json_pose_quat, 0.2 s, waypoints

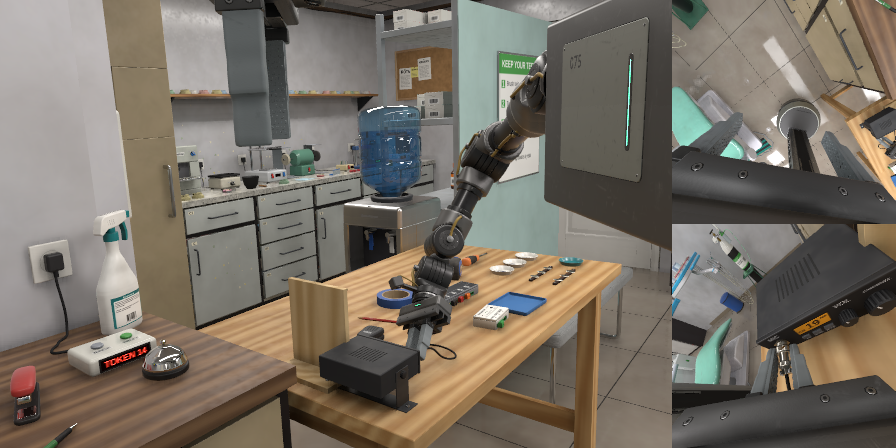R 319 -348 64, 31 77 -56, 69 -59 -43, 18. L 496 301 535, 0 0 -100, 0 -100 0, 110. Base. Camera 445 682 535, 2 -98 -19, -100 -1 -5
{"right": {"position": [0.319, -0.348, 0.064], "rotation": [0.359, -0.837, -0.279, -0.304], "gripper": 0.018}, "left": {"position": [0.496, 0.301, 0.535], "rotation": [0.000, -1.000, 0.000, 0.000], "gripper": 0.110}, "base": [0.000, 0.000, 0.000]}

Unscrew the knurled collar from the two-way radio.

{"right": {"position": [0.318, -0.347, 0.064], "rotation": [0.196, -0.815, -0.376, -0.394], "gripper": 0.000}, "left": {"position": [0.497, 0.302, 0.535]}}
